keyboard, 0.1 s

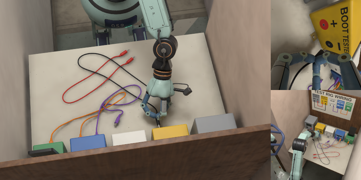R 64 1288 535, -9 74 -66, -69 -53 -49, 2, tips 0 -10 132, 5 3 129, -8 6 133. Base. Camera 1328, -1 90 45, 100 1 0

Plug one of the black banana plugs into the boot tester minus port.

> x2
